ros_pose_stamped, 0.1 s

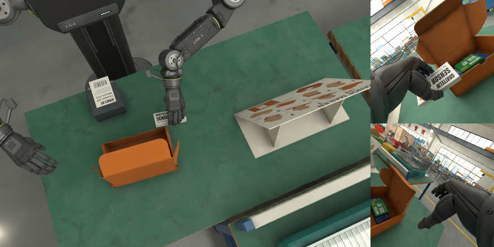R 502 -251 1101, 28 34 -90, 85 34 39, 74, tips 12 -4 105, 18 83 106, 3 83 106, -11 83 103, -23 82 89. L 473 121 930, 25 -22 -94, -94 18 -29, 44, tips 13 -10 105, 17 -66 105, 3 -67 105, -10 -67 102, -23 -62 91. Base. Camera 809 28 1927, -28 13 -95, 41 91 0
right_pose: {position: {x: 0.5017, y: -0.2509, z: 1.1012}, orientation: {x: 0.529, y: 0.818, z: 0.225, w: 0.025}}
right_gripper: {position: 0.0744}
right_thumb: {thumb_x: 0.0122, thumb_y: -0.0042, thumb_z: 0.1046}
right_index: {index_x: 0.0178, index_y: 0.0830, index_z: 0.1056}
right_middle: {middle_x: 0.0033, middle_y: 0.0827, middle_z: 0.1056}
right_ring: {ring_x: -0.0105, ring_y: 0.0829, ring_z: 0.1026}
right_little: {little_x: -0.0229, little_y: 0.0822, little_z: 0.0888}
left_pose: {position: {x: 0.4735, y: 0.1205, z: 0.9302}, orientation: {x: -0.619, y: 0.767, z: -0.168, w: 0.027}}
left_gripper: {position: 0.0440}
left_thumb: {thumb_x: 0.0131, thumb_y: -0.0099, thumb_z: 0.1046}
left_index: {index_x: 0.0172, index_y: -0.0664, index_z: 0.1053}
left_middle: {middle_x: 0.0035, middle_y: -0.0666, middle_z: 0.1052}
left_ring: {ring_x: -0.0102, ring_y: -0.0665, ring_z: 0.1019}
left_little: {little_x: -0.0228, little_y: -0.0616, little_z: 0.0914}
base: {forward: 0.0000, left: 0.0000, turn_left: 0.000}

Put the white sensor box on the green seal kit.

right_pose: {position: {x: 0.5016, y: -0.2509, z: 1.1011}, orientation: {x: 0.529, y: 0.818, z: 0.226, w: 0.025}}
right_thumb: {thumb_x: 0.0123, thumb_y: -0.0038, thumb_z: 0.1046}
right_index: {index_x: 0.0177, index_y: 0.0830, index_z: 0.1056}
right_middle: {middle_x: 0.0033, middle_y: 0.0822, middle_z: 0.1055}
right_ring: {ring_x: -0.0105, ring_y: 0.0831, ring_z: 0.1026}
right_little: {little_x: -0.0231, little_y: 0.0829, little_z: 0.0884}
left_pose: {position: {x: 0.4916, y: 0.0484, z: 0.9344}, orientation: {x: -0.582, y: 0.798, z: -0.150, w: 0.044}}
left_gripper: {position: 0.0293}
left_thumb: {thumb_x: 0.0121, thumb_y: -0.0349, thumb_z: 0.0996}
left_index: {index_x: 0.0182, index_y: -0.0524, index_z: 0.1033}
left_middle: {middle_x: 0.0035, middle_y: -0.0596, middle_z: 0.1042}
left_ring: {ring_x: -0.0099, ring_y: -0.0631, ring_z: 0.1014}
left_little: {little_x: -0.0228, little_y: -0.0614, little_z: 0.0914}
